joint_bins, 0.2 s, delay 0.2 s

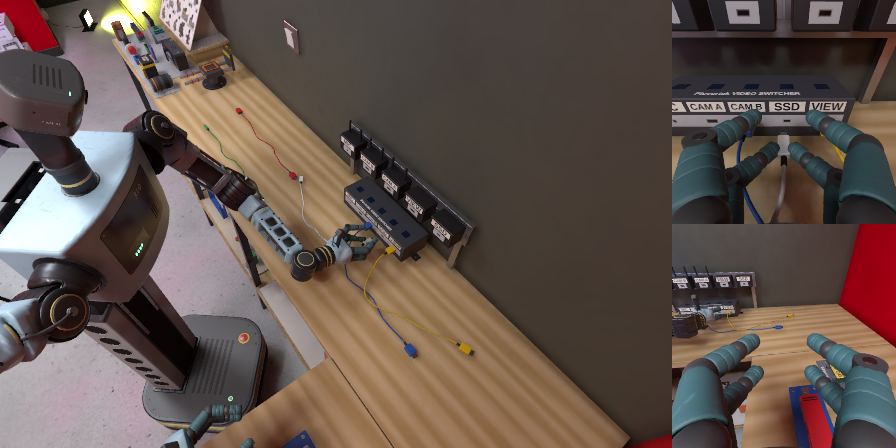R joints 21 124 -72 129 61 46 108, 396 -364 1074, 83 52 -21, 53 -85 0, 44, tips 19 -30 131, 19 30 131, -19 29 131, -19 -30 131. L joints 32 11 -57 71 134 83 6, 620 196 912, 77 61 -20, 62 -78 -1, 41, tips 19 28 131, 19 -29 131, -19 -11 130, -19 11 130. Torso joints 753. Base. Camera 580 -488 1852, -5 62 -79, 100 7 0

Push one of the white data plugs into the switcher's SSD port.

128 128 128 128 128 128 128 100 128 128 128 128 128 128 128 128 128 128 128 128 128 127 129 127 128 127 129 93 128 128 128 128 128 128 128 128 128 128 128 128 128 128 128 128
